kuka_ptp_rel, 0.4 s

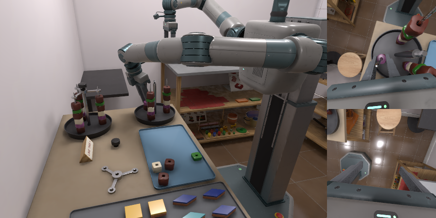R joints -6 114 17 124 -64 85 -142, 408 -444 237, 0 0 -100, 0 -100 0, 128. L joints 95 -3 -106 60 -58 82 -99, 612 -120 60, -30 -13 -94, -40 92 0, 29. Torso joints 677. Base. Camera 775 837 496, -23 -87 -44, -97 25 1

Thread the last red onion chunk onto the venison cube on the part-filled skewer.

R: PTP_REL {A1 -0.11, A2 0.05, A3 0.03, A4 -0.09, A5 0.01, A6 -0.04, A7 -0.06}
L: PTP_REL {A1 0.12, A2 -0.03, A3 0.10, A4 -0.13, A5 0.08, A6 0.20, A7 -0.03}
L: GRIP(26.5)
